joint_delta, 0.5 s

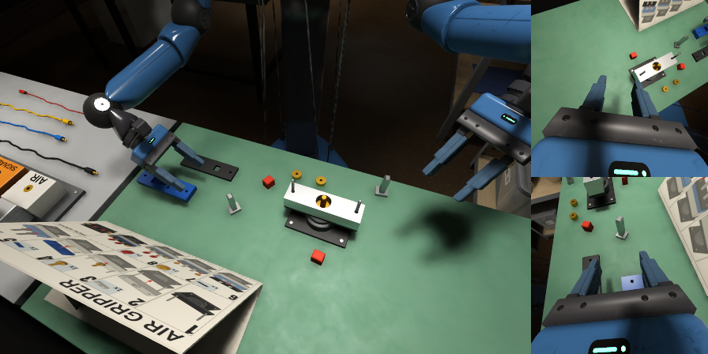R joints 27 16 69 50 -93 81, 538 -257 927, 25 74 -63, 95 -33 0, 68. L joints 15 25 87 38 -94 118, 639 228 1068, 37 -53 -76, -82 -57 0, 46. Torso joints 807. Base. Camera 913 6 1433, -59 -13 -80, -10 99 -8

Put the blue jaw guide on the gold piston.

R604588323465483364500 B500500500
